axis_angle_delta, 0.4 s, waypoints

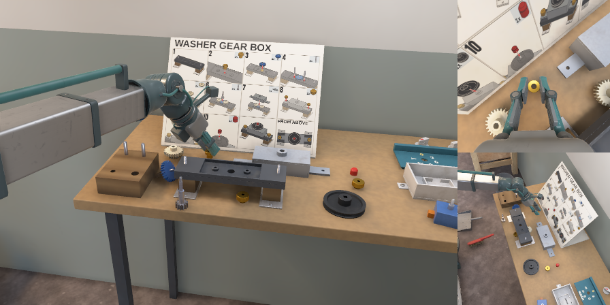R 845 -312 33, 46 -34 -82, -60 -80 0, 21. Camera -53 -495 507, 87 13 -47, 16 -99 2

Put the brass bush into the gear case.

position: -2.4 -1.3 5.7; rotation: -0.01 -0.03 -1.00 0.5; gripper: 0.0
